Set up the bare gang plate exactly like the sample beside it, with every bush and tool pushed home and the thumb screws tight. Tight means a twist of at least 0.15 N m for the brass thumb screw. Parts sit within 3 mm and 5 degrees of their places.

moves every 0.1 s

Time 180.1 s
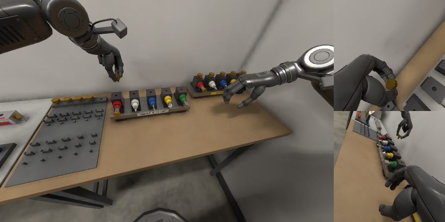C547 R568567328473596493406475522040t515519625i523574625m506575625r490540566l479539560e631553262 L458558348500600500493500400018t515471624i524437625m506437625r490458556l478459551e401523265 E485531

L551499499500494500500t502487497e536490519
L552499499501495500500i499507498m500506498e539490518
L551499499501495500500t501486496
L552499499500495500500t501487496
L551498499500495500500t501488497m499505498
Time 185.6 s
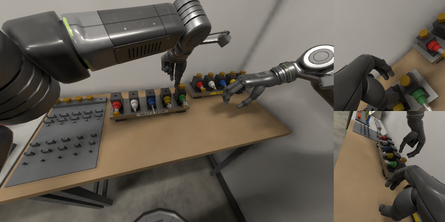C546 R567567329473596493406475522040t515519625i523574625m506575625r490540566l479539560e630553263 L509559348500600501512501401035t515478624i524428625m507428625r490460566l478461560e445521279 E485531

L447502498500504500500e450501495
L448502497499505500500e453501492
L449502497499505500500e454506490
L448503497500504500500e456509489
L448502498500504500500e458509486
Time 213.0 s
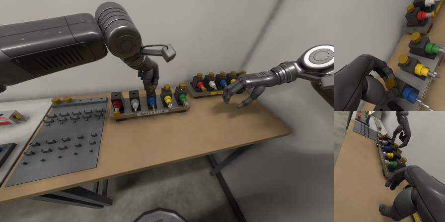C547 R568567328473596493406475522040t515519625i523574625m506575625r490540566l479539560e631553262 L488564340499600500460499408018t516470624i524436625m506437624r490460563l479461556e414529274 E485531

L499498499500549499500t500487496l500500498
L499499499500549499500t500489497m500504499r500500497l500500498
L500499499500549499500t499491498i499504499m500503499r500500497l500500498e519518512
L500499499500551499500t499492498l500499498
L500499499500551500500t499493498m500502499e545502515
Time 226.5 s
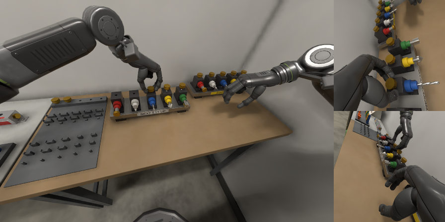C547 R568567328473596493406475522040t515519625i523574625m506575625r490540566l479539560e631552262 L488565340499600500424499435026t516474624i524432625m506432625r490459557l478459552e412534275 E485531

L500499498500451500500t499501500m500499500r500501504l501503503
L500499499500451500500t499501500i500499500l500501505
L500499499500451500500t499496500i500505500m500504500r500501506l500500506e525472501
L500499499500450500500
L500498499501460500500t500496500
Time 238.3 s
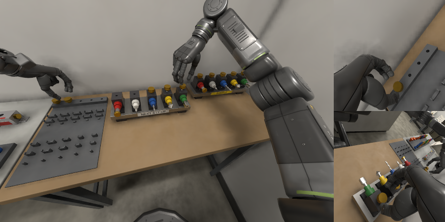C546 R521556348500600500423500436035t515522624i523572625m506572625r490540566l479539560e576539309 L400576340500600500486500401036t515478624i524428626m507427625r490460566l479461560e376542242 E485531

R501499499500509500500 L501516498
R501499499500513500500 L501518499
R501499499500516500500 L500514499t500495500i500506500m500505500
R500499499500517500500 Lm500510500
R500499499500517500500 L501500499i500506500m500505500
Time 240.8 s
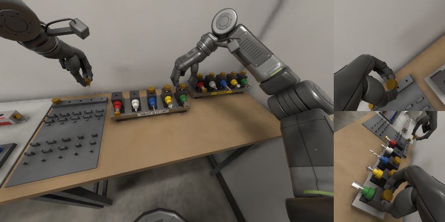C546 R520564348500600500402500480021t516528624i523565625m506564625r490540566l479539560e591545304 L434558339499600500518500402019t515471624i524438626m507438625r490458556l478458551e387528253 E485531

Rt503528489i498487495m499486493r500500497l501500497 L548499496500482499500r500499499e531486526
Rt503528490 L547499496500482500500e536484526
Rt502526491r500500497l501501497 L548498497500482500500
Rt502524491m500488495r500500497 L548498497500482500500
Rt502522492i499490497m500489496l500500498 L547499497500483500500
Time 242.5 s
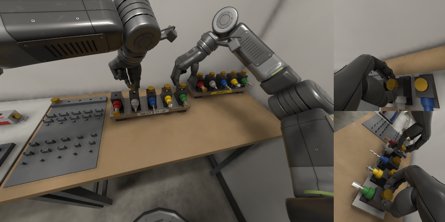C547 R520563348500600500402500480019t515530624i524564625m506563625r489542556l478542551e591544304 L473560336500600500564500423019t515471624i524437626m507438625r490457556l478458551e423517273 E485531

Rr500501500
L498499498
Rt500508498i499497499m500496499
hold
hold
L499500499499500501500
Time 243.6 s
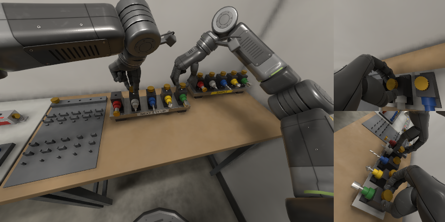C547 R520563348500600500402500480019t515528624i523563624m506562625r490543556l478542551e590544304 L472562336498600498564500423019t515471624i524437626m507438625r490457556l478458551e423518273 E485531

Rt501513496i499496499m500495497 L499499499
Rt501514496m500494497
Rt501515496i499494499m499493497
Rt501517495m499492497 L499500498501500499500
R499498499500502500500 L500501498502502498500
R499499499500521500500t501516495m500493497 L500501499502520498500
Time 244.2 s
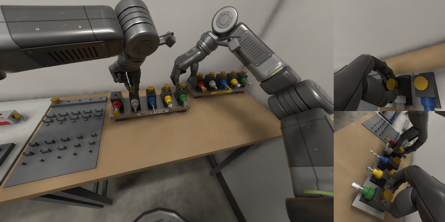C547 R520563348500600499402500481018t515529624i523563625m506562625r490543556l478542551e590544303 L472563336499600499563500423019t516471624i524437625m507438625r490457556l478458551e422518273 E485531

R499499499500542500500t501514496i499495498 L500500498501542499500e463511489
R499499498501552500500t501513497i499496499m500495498 L500500498500553500500
R499499498501553500500t501511497 L500500498500554500500
R499499499500553500500i499497499 L500500499500553499500e469524490
R499499499500551500500t502510497m500495498 L499500498500551499500
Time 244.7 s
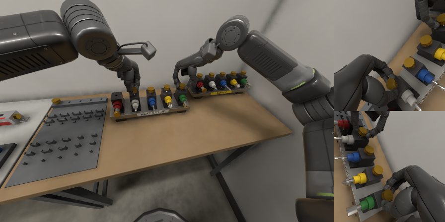C546 R520564348500600500423500564019t515529624i523563625m506562625r490543556l478542551e602542297 L472563336499600500479500402019t516471624i524437626m507437625r490457556l478458551e403528267 E485531

R499499499500550500500e492483502 L499500498500550499500
R499499499500549500500i500497499 L500500499500549499500
R499499499500550500500t502514497i500495499m500494498 L500500499500550500500e510530514
R499499499500553499500t502515496m500493498 L499500498500552500500
R499498499500547499500t501509498i499497499m500496498e465484514 L499500498500546499500t500495498i499504499m500502499
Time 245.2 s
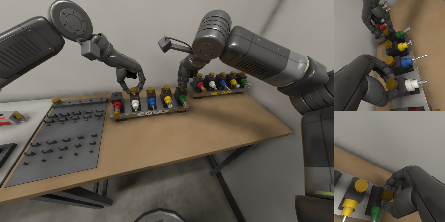C546 R520564348499600500507500600018t514530624i524563625m506563625r490543556l478542551e593533301 L472564337500600500409500459019t516471624i524437626m507437625r490457556l478458551e404541272 E485531

R499498499500525499500t501501500i499500500m500499500 L500500498500526499500t500499500i500501500m500501500
R499499499500500499500t501499500i500501500m500501500 L500500498500500500500t500501500i500499500m500499500
R499499498500473499500t501498500i500502500m500501500 L499500498500472501500t500501500i500498500m500498500
R500499498500455499500t501498500i500503500m500502500 L499499498500455501500t500502500i500497500m500497500
R500499498500450499500i500503500m500502500e530516487 L499498498500450500500t500503500i500497500m500498500
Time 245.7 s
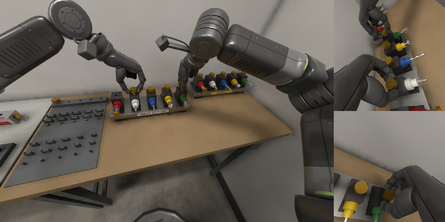C547 R520564348500600500492500600023t515527624i523565625m506565626r490543556l478542551e596534299 L473564336500600500416500446023t516473624i524434626m507434625r490457556l478458551e402541270 E485531

R500498499500449500500m500501499 L500498499500449500500i500497500m500497500
R500498500500450500500m500501499 L500499499500450500500i500498500m500498500
R501499500500450500500 L500499499500449500500i500498500r500501502l500501501
R501500500499450501500t500499500m500502500r500498504l501498502 L500499499500449499500m500499500r500501504l500501503
R500499500499449501500t500501500i500501501m500501501r500497506l500499505e487510510 L500498499501449500500t500499500i500502499m500501500r500502509l501502508
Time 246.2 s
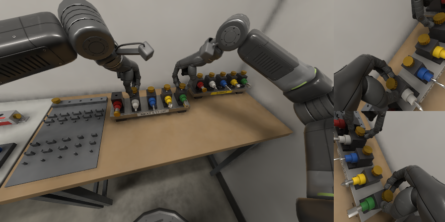C547 R520564348500600500415501552026t515526624i523567625m506567625r490543556l478542551e602543297 L472564336500600500494500400029t515475624i524431626m507432625r490458558l478459552e405529269 E485531

R499499499500448500500t500504500i500497501m500497501r500498510l501497508 L500498499500448501500t500495500i500506500m500505500r500501509
R499499499501447500500r500499507 L500498499500447500500r500501506e545484516
R499500499500459501500t501507499i500497499m500497499r500500504 L500499499500459500500t500498500i500501500m500501500l500500502
R498499499500481500500t502516495i499494497m500494497r500500498l500501499 Lt501491498i499503499m499503499r500500499l500500499
R499498498501510499500t501515496i499495498l501500497 L499499498499510500500t502484495i499506497m499506497r500500497l500500497
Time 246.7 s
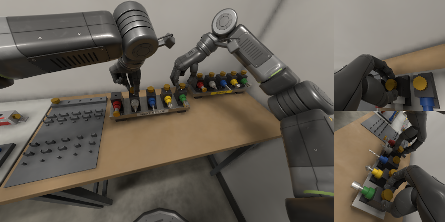C547 R520564348500600499402499480020t515529624i523565625m506564625r490540565l479539559e590545304 L472564336500600500563500423022t515473624i524436625m506435625r490460566l479461559e421522274 E485531

R499497498501536499500t501515495i499493498r500500497l501500497e526495486 L499499498500536500500t502483495m499507497e472507489
R499497498500550500500t502519494i499491498m500493497r500500497l501501497 L498499498500549500500t501482494i499507498m500508497r500500497
R498498498500552500500t503520493i499490497r500500497l501501498 L498498498500552500500t500480493i499508498m500508497r500500497l501499498
R498498498500551500500i499489497m500491497l500500498 L498499499500552500500t500478492i498510497m500510496l501499498
R499498498501550500500t503519494i499490497r500501497l500500498 L498499499500551499500i498511497m500511496r500500497l501499498e476523492
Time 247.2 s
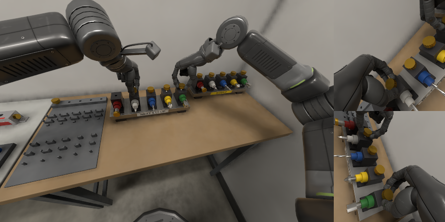C547 R520564348501600499414501550018t514531624i524564625m506563624r490540561l479540555e602542297 L472564336499600500497499400018t517469624i524437625m506436625r490460562l479460555e404530269 E485531

R499498499501551500500t503517495i498491498m500492498l500500498 L498498499500551499500t499480493i498510497m500510496r500500497l500500498
R499498499500551500500t503516496i498492498r500501497l500501498e487482505 L498498500500552499500t498482494l500500498
R498498499500551500500t504514496i498493498m499494498 L498499500500552499500t498484495i499509498m500509497r500499497l500500498
R498498499500552499500t504513497i499495499m499495498r500501498l500501499 L499499500501552499500t497485496i499508498m500508497l500499498
R498498499500550499500t503509498i500496499m500497499e462482515 L499499499501550499500t498489497i499506498m500506498
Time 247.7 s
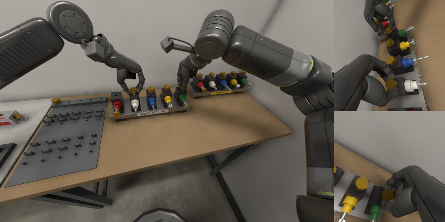C546 R520564348499600499500501600019t514530624i523564625m506563625r490541557l478541552e594533300 L472564336499600500412499452018t517470624i524437625m506436625r490459557l479459552e403541271 E485531

R499498499501533499500t501504499i500499499m501499499r500501500 L499499499500534498500t499495499i499502499m500502499r500500501l500500501
R499498499501510498500t499500500i500500499m501500500r500499501l500499501 L499499499500511499500t501500500i500499500m500499500
R499498499500483499500t500499500i500501500m500501500 L499498499500483500500t501501500i500499500r500501501
R499498499499461499500t501499500i500502500m500502500 L499499499500461500500t500502500i500498500m500498500e478489485
R500499499500451499500t501498500i500503501m500502500 L500499499500451500500i500498500m500498500
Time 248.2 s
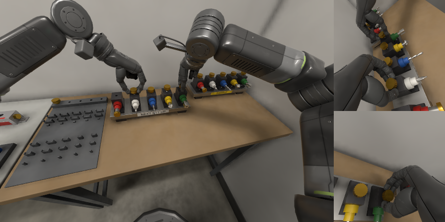C547 R520564348500600499500501600023t513528625i524565625m506565625r490541558l478540553e594532300 L472564336499600500412499453022t517472624i524434625m506435625r490460558l478459553e403541271 E485531

R501499499500449500500t500497500i500504501m500503500 L500498498500450499500t500502500i500498500m500498500
R501499499500449500500i500502500e520516491 L500498499500450499500
R500499500500449501500t500498500r500500502l501500502 L500499499500449500500t500502500m500499500r500500502l500500502
R500499500500449501500t501499500m500501500 L501499499500449500500
R501499500500450501500i500501500r500501504l501499505 L500499499501450500500t499501500i500499500m500499500
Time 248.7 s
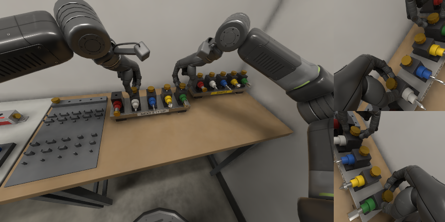C547 R520564348500600500419501558028t513525625i524568625m506568625r490541559l479540554e603541296 L472564336500600500486500401026t517474624i524433625m506432625r491460560l478459554e404529268 E485531

R500499499500449500500t502506500i500497500m500496500r500500507l500499506e482509513 L500499499500449500500t498496500i500504500m500504500r500500506l501502505e535478512
R499499499500447500500i500496500m500495500 L500499499500447500500t499493499i499503499m500503499
R498498499500452501500t501505500 L500498498500452500500t501479493i498510497m500510496r499499502l501501502
R499500499500472501500t500505498m500498499r500500501 L500499498500472500500t504466485i498515494m499515493r499499498l500499498
R499499499501498500500t500512496i499496499m500496498r500500497l501501498 L499499499499498500500t505468486i498514495m499513494r500500497l501500497
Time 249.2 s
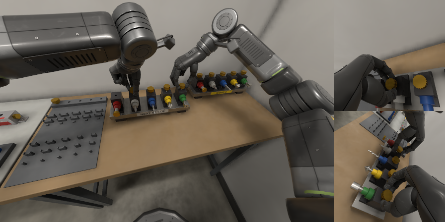C547 R520564348499600499402499480021t516528625i524565625m506564625r490541566l478539560e590544304 L473564336500600501563501422018t514469623i523436624m506437624r490459564l479461558e420521274 E485531

R499499498501527498500t500517495i499494498m500494497e520496489 L498498499499526500500t505471488i498514496m499513495r500500497l501500497e479503494
R499499498500546499500t500518494i499493497l501500497 L498498499499545500500m500512496r500500497l501499498
R498498498500551500500t502519494i499492497m499493497r500500497l501500497 L499499499500551500500t503474489i499513496m500510496l500500498
R498498499500551500500i499493498 L499499499500552500500t501478492i499512496m500508497r500499497l500500498e465520487
R499498499500550500500t504519494i499492498m499491497r500500497l500500498 L499499499500552499500t500482494i499509497m500506497l500500498
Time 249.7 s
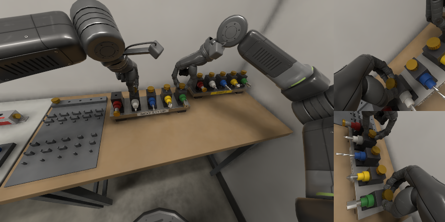C546 R520564348501600499415501552018t514530624i524563624m506563624r490541562l479539556e602541297 L472564336499600500495500400017t516469623i524436625m506438624r490460560l479460554e405527269 E485531

R499498499501551500500m500492497r500500497l500500498 L500499499500551499500t499486496i499507498m500504498r500499497l500499498
R499499499501551500500l500500498 L500499499499551499500t499488496i499506498
R499498499501550500500t505518495i498493498m500493498r500501497l500501498e482483508 L499499499500550499500t500488497m500504499r500499498l500499499
R499498500500551500500 L499499499500551499500l500499499e513528515
R498499500500554499500t504515495i499494498m500494498l500500498 L499499499500553500500t501486496i499507498m500505498
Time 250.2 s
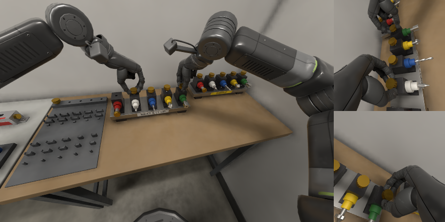C546 R520564348499600500492500600018t514530624i523563625m506563625r491541558l479540553e596533299 L472564336500600500416500446018t515469624i524436625m506436624r490458556l478459552e402541271 E485531

R499498500500541499500t502507498i500497499m500497499l500500499e468485512 L500499499500541499500t500493498i499504499m500503499
R499498499500519499500t499500500i501500500m500501500r500499501l500499501 L500499498501519499500t500501500i500501500m500500499r500501501l500501501
R499498499500491499500t500499500i500501500 L500499498501491501500t500501500i500499500m500499500
R499499499500466499500i500502500m500502500 L500499498500466501500t500501500i500498500m500498500
R500499499500452500500t501499500i500503500m500502500 L499499498500452500500t500502500i500497500m500498500
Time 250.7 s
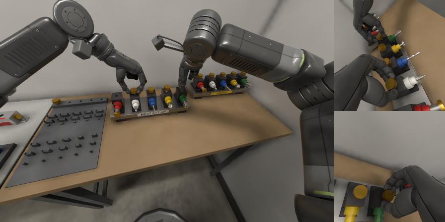C546 R520564348500600500506500600022t514528624i524564625m506565625r491540559l479539553e593531300 L473564336500600500409500458022t515472624i524435625m506435624r490459557l478460552e405543272 E485531

R501499498500449500500t500499499m500502499e530517487 L499499499500449500500m500498500
R501499499500449500500 L500499499500449500500
R501499500500449500500t500499500 L500498499501449500500
R500499500500449500500t500499500m500501500r500500501l500500501 L500498499501449500500t500501500r500500502l501500502
R500499500500450501500t501499501i500501501m500501501r500500502l501500502 L500499499500449500500t500502500r500501504l501502503e524475508
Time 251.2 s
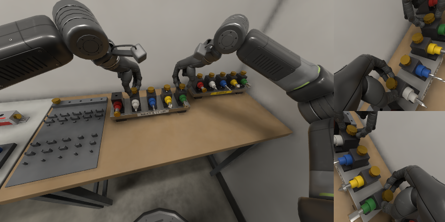C546 R520564348501600500422501563026t514526624i524566625m506567624r491540559l478539554e603540296 L472564336499600500481500402025t514473624i524433625m506433624r490459558l478460552e403533269 E485531

R500499499500449501500t501501501i500500501r499500507l500500506 L500499499500449500500t501498500m501500501r500501509l501501507
R500499499500447500500t501504500i500497500m500497501e476507516 L500498499500448500500t501496500i500503500m501503501
R499499499500448500500l500500504 L500499499500448500500
R498498499500465501500t501502500i500499500m501500500r500500502 L499499499500465500500t500501500m500503500
Rt501508498i499497499m500499499r501500500l501500499 L499498498500486501500t501497499i500499500r500499500
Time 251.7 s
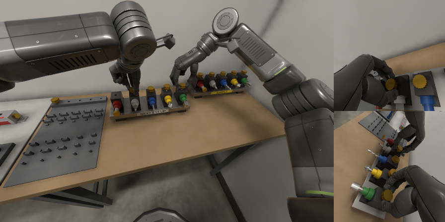C547 R520564348499600499402499481022t515528624i524565625m506565625r490540566l478539560e591543303 L472564336500600501562501422022t515473624i524435625m507435625r490460566l479461559e420524275 E485531

Rt502518495i498493498m500495497r500500497l501500497 Lt501487497i499503499m499505498r500499498l500500499
R499498498501500499500t502526491i498488497m499490496 L500499498499500500500t502476493i499508498m499509496r500500497l500500497
Rt503525491i498489497r500500497l501500497 Lt503471489i498512496m499512494
R498498498500502500500i499488496m500492497r500500497l501500497 L499499499500503500500t503475490m500511495r499500497
R498498499500521500500t503521493i499489497m500493498 L499499500500521500500t503476491i499511497r500500497l501499498e484501494
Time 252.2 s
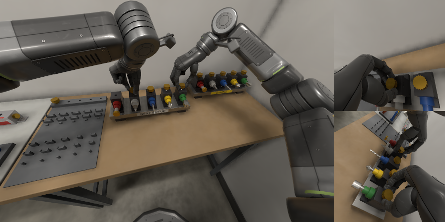C547 R520564348500600500402500480018t514531624i523563625m506563624r490540562l479539556e591543303 L472564336499600500563501422017t515469624i523436624m506438624r490460563l479461557e421524275 E485531

R499499499500543499500t503519494i499490497m500494498r500500497l500500498 L499499500500542499500t502478492i499510497m500510496l501499498
R499499498501552499500t502517495i498492498m500495499r500500497l500500498 L499499499500552499500t502479493i499509498m500509497r500500497l501499498
R499499499501551500500t502513496i498494498m500497499e521489485 L499499499500552500500t502482494i499507498m500507497l500500498e465520487
R499499499500551501500t503510498i499496499m500498500r500501498l500501498 L499499499500552500500t501485496m500506498r500500497l500500498
R499499499500551501500t503509498i499497499m500499500r500501498 L500499499500551499500t501487496i499506498l500500498
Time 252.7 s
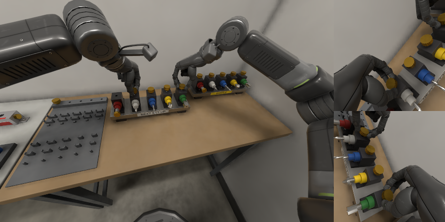C546 R520564348500600499422500563018t514530624i524563625m506564624r490540558l479539553e603540296 L472564337499600500481500402018t515469624i524436625m506437625r490460559l479460554e403532269 E485531

R498499499500550500500t503508498 L500500499500550499500t500488497i499505499m500505499r500499498l500499498
R499499499501551499500t503507498i500497499m500500499r499501499l500501499e483481507 L499500499500551499500t501489497
R499499499501551499500t503506499i500498500r499502500l500501500 L499499499500551499500r499499499l500499499
R499499499500552499500t503507498i500497499 L500500498500551500500t501490497i499505499m500505498r499499499l500499499e519513514
R499498500500546499500t502505499i499498499m500499500r500501500 L500500498501546500500t500494498i499503499m500503499r500499499
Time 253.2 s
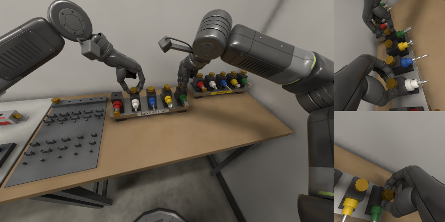C547 R520564348499600499506501600020t514529624i524563625m506565624r490542557l478541552e594530299 L472564336500600500409500457018t515469624i524435625m506437625r490459557l478458551e405543272 E485531

R499498499501527499500t501501500i500499500r500499500 L500499498501527499500t500499500i500501500m500501500r501500500l500501500
R500498499500502499500t500499500i500501500m500501500 L500499498500502500500t500501500i500499500m500499500l500501501
R500498499500475499500i500502500m500502500 L500499498500475501500t500501500i500498500m500498500r500501501
R500499499500456500500t500498500i500503500m500503500e530512488 L499500498500456501500t500501500i500497500m500498500
R501499498500450500500t500498500i500504500m500503500 L499499498500450500500t500502500i500497500m500497500e480482484
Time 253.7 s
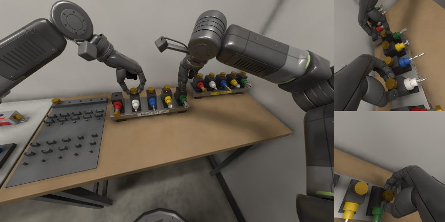C546 R520564348500600500494500600024t514527625i524565625m506566624r490541557l478541552e596531298 L473564336499600500415499448023t515472624i523433625m506434625r491459558l478459552e403543271 E485531

R501499499500449500500t500498500m500501500 L500498499501449500500i500497500m500498500
R500499500500449500500t500498500r500500502l500499501 L500498499501449500500t500502500i500499500
R500499500500449500500t501499500i500501500m500500501r500498503l500500503 L500499499500450499500t500502500m500498500r500500502l501500502
R500499500500449501500t501499500m500501501r500499506l500499504 L500499500500450499500l501502503
R500499500500450501500 L500499500500449500500r500499505l501502506e529476510
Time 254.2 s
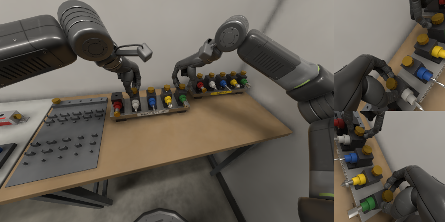C546 R520564348501600499416501554028t514525624i524568625m506568625r490540560l478540554e602540296 L472564337500600500492500400028t515474624i523431625m506431625r490459559l479460554e404531269 E485531

R500499499500449501500t501505500i500496500m500496500r500501506l501499505 L500499499500448500500t500495500i500504500m500505500r500500507l500501506
R500499499500446500500l501499504 L500498498500446501500t500495500
R499499499501457500500i500496500m500496500e470502517 L499498498500457501500i500504500l500500502
R498499499501479501500t500504499i500499500r500500501 L500498499500479500500t501497499i500500499m500500499
R499498498500507500500t501513496i499495499m500496498r500500497l500500498 L499499499499507500500t502489497i499503499m500503498r499500498l500500498
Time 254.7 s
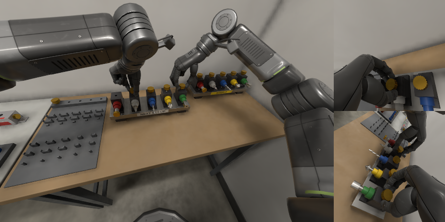C547 R520564348499600500402499480022t515528625i524565625m506564625r490540566l479539560e591543303 L472564336500600501564501423022t514473625i523435625m506436625r491460566l479461560e421523275 E485531

R499499498500534499500t502521493i498491497m500492496 L499499498499534500500t503481494i499506498m500506497r500500497l501500497e474505491
R499498498500549499500t502517495i499493498m500494497l501500497 L498499498500548500500t503476492i499509498m499509496
R498498498500552500500t503518495i499492498m500493498r500500497l501501497 L498499498500552500500t502474490i499511496m499511495r500500497l501499497
R498498498500551500500r500500497 L499499499500552499500i499513496m499512495r500500497
R498498498501551500500t504517495l500500498e507484492 L499499500500552499500t501477491l500500498e475522491
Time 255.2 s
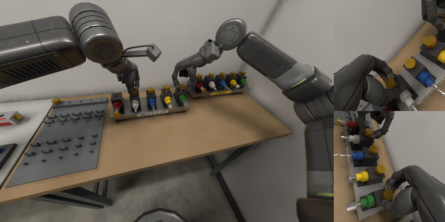C546 R520565348501600499417501556018t513531624i524564625m506563625r490540562l479540555e602540296 L472565336499600500490500401017t516469624i524436624m505437624r490460562l479460555e404531270 E485531

R498498499501551500500t504515496i499493498m500494498r500500497l500500498 L499498499500552499500t501478492i498512496m500511496r500500497l500500498
R499498499501551500500t505512496i499495498m500496498l500500498 L499498499500551499500t501479493i498510497m501509497l500500498
R498499499501551500500t504509498i499497499m500497499r500501497l500501498 L499499500500551499500t500482494i498509497m501508497r500499497l500499498
R498498499501551500500t504508498m500498499r500501497l500501498e469480513 L499499499500551499500t500484495i498508498m500507498l500499498
R498498499500551500500t503507499r500501498 L500499499500551499500t500487496i499507498m500506498
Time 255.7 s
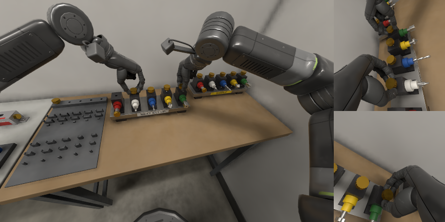C547 R520564348499600500498500600019t514530624i524564625m506563625r490541558l479541552e595530298 L472564336499600500413499451018t515469624i524436625m506437624r491459558l479459553e403542271 E485531

R499498499500535499500t501503500i500499500m500499500r500499500l500499500 L500498499501535499500t500494498i500503499m500503499r500501500l500501500
R499498500501513499500t500500499i501500500m500499500r500499502l500499501 L500499499501513499500t501500500i501500500m501500500r500501501l500501501
R499498499501486499500t500499500i500501500m500501500 L500499498500485500500t500501500i500498500m500499500e490495493
R499499499500462499500i500502500m500502500 L499499498500461501500t500501500i500498500m500498500
R500498499500451500500t501499500i500503500m500502500e532515487 L499498498500451501500t500501500i500497500m500497500
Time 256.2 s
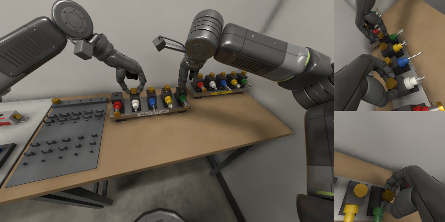C546 R520564348500600500501500600023t513527624i524565625m506565625r490540559l478540553e594530299 L473564336500600500411500454022t515471624i524434625m506435625r491460558l478460553e404542271 E485531

R500499499500450500500t501498500m500502500 L500499499500450500500t500502500i500497500
R500498499500449501500m500502500 L500499499501449500500m500499499
R500499500500449501500t500498500r500500501l501500502 L499499499501449500500t500503500i499500500m500499500r500500502l501500502
R501499500501450501500t500499500i500501500r500500502l500500503 L500499499500449499500l500500503e516475503
R500499500500450501500t501499500m500501500l500500503 L500499499500450499500i500500501r499499504l500500503
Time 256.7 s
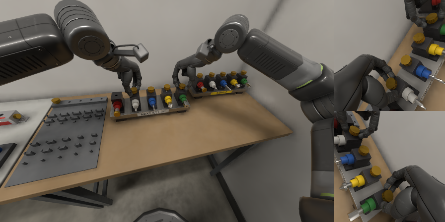C546 R520564348500600500420501560027t514525624i524567625m506568625r490540560l479540554e603539296 L472565336500600500485500401027t515474624i524432625m506432625r491460560l479460554e403530268 E485531

R500499499500449500500t501504500i499497500m500497500r500500506l500499505 L500498499500449500500t500497501i500501501m500502501r499500506l500501505
R499500499500447500500t501506499i499498500m500498500e473508518 L500499499500447501500t500496500i500504500m500504500e543482515
R499499499501450501500t502520494i499491498m500491497r500501502l501500501 L500499499500450501500t500495500i500505500m500504500
R499498499501470501500t500499500i500497500m500497500r500500501l500500501 L500498498500470501500t501495499i500504499
R498498499500495500500t501512497i499495499m500495499r500500499l500500499 L499499498500495500500t502486496i499506498m500505498r500499498l500499498
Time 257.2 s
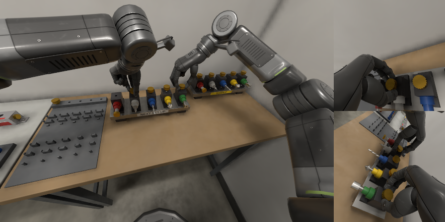C547 R520565348499600500402499481019t516530624i524564625m506564624r490541565l479539558e592543303 L472564336499600501563501422021t514472625i524436625m506435625r490460566l478461559e420522274 E485531

R498498498500524499500t501523492i498490497m499491496r500500497l500501498 L499499498499524500500t503479493i498509497m500508496r500500497l501500497
R499499498500545498500t502531488i498487496m499488495l501501497e529493483 L499499499499544500500t502487497i499505499m500505498l501499497e466511488
R499498498500552499500t502527490i499489496m500491496 L499499499500552500500t501486496i499507498r500500497l501499497
R499498499501551500500t503523492i499490497r500500497l501501498 L499499499500552499500t501483495i499509498m499506498r500500497
R499499499501550501500t503520493i499491497m500492497l500500498 L499499499500551499500i499509497l500500498e472522490
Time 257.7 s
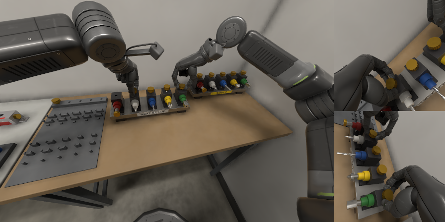C546 R520565348501600499414501551017t514531624i524563625m506563624r490540562l479540556e602539296 L472565336499600500497500400019t515470624i524436625m506437625r490460561l479460555e405529269 E485531

R499499499501550500500t503516495i499494498m500494498r500500497l500500498 L499499499500551499500t500484495m500507497r500499497l500500498
R499498499500551500500t503513497i499495499m500496499r500500497l500500498 L499499499500552499500t500486496i499509498m500506498l500500498
R498499499500551500500t502511497i499496499l500501498e480480508 L499499499500552499500t500487496r500499497l500499498
R499499499500552500500t502510498i499497500m500497499r499501498l500501498 L500498499500552499500l500499498
R499499499500552499500t503509498i499498499l500501498 L500499499500552499500t499488497i499508498r500499498
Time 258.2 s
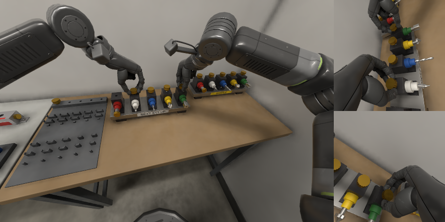C546 R520565348499600500490500600019t514530624i524563625m506564625r490541558l479541552e597530297 L472565337499600500417499445018t515470624i524436626m506436625r490459558l478459552e402541271 E485531

R499499500500543499500t502505499i500498499m500498499l500500499e464484513 L500499498500542499500t500493498i499504499m500503499r500500499
R499499499500523499500t500501500i500499500m500499500r501499501l500499501 L499499498501522499500t500499500i499500500m500501500r500500501l500501501
R499498499500496499500t500499500i500501500m500501500 L499499498501496500500t500501500i500498500m500499500
R500499499500470499500t501499500i500502500m500502500 L500499499500470501500t500501500i500498500m500498500e483491488
R500499499500455499500t501498500i500503500m500502500 L499499499500455501500t500502500i500498500m500498500
